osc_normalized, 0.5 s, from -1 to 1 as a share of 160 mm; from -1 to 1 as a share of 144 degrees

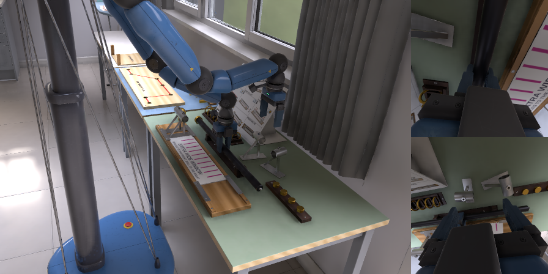R 618 -192 204, 0 0 -100, 0 -100 0, 94. L 478 -79 34, -1 0 -100, -100 1 1, 27. Base. Camera -132 -1263 781, 36 81 -46, 92 -38 4

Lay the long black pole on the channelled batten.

[0.000, 0.000, 0.000, 0.000, 0.000, 0.000, -1.00, 0.015, 0.162, 0.316, 0.000, 0.000, 0.000, 0.62, 0.000, 0.000, 0.000]
